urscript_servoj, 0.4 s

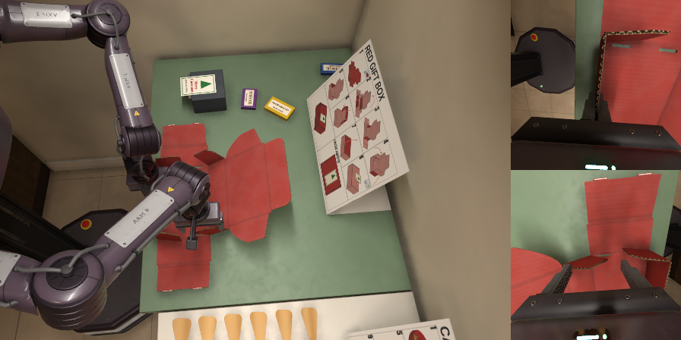R joints 81 18 -109 74 -67 -1 58, 507 -84 81, -2 0 -100, -100 1 2, 89. L joints 70 21 -108 94 -66 -21 72, 372 51 29, 0 0 -100, 100 -1 0, 3. Torso joints 828. Base. Camera 625 -417 1055, 4 45 -89, 100 -9 0
servoj([1.4222, 0.3090, -1.9086, 1.3002, -1.1733, -0.0255, 1.0194]) # right
rq_move(48) # right
servoj([1.2131, 0.3660, -1.8772, 1.6487, -1.1551, -0.3637, 1.2506]) # left
rq_move(249) # left
set_torso([0.828])
set_base([0.000, 0.000, 0.0000])

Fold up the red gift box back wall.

servoj([1.4264, 0.3731, -1.9189, 1.4771, -1.1824, -0.0519, 1.1215]) # right
rq_move(52) # right
servoj([1.2018, 0.3585, -1.8868, 1.6211, -1.1353, -0.3712, 1.2371]) # left
rq_move(255) # left
set_torso([0.826])
set_base([0.000, 0.000, -0.0001])
